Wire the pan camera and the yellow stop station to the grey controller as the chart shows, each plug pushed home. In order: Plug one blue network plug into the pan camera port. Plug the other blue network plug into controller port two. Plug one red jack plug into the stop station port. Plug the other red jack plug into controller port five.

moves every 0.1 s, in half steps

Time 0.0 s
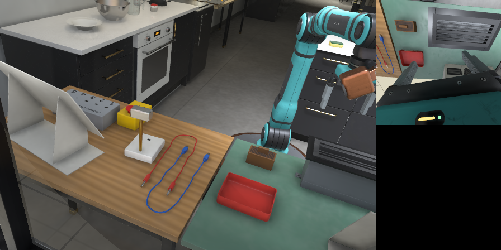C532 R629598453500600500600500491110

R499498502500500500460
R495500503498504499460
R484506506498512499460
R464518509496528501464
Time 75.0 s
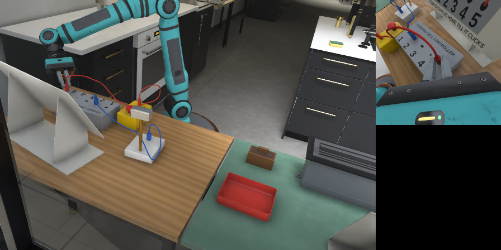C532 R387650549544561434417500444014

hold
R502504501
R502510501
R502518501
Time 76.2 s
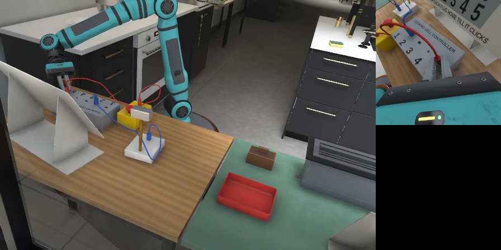C532 R387655549545559433417499444014

hold
R504516499
R504508499
R504502499
R504496499
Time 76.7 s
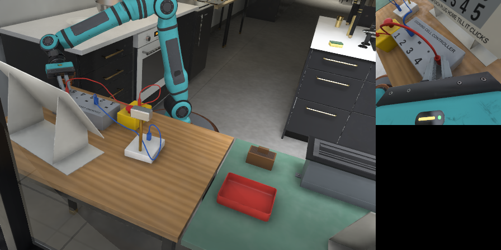C532 R387655549545559433417500444014

hold
hold
hold
R504496501500500500520
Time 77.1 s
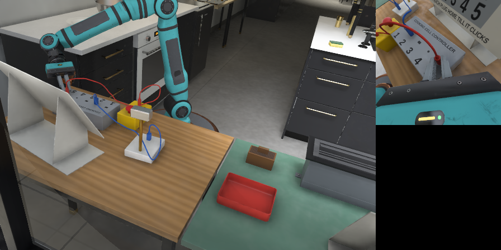C532 R387655549544561434417500444014

hold
hold
hold
R499494504
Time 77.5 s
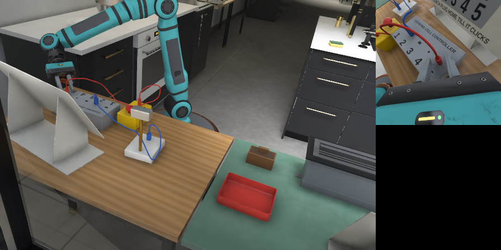C532 R387655549545561434417500444034

R496488507
R492476514
R488462524503500503500
R485442527510500509500
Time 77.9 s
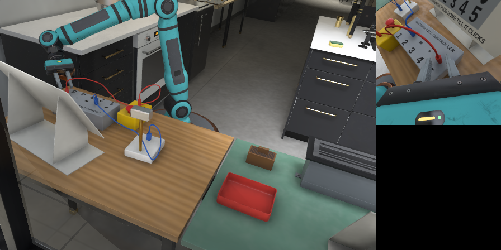C532 R386652551544561434417500444034

R485424525521502516500
R486408521535502524500
R487396519545502533500
R484394523552502537500
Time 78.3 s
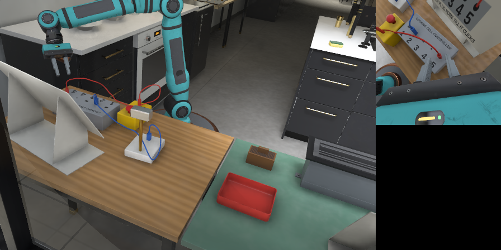C532 R383636555534579449417500445034

R481398532552500539500
R480414536545500533500
R481436534535498526500
R488460524523498514500
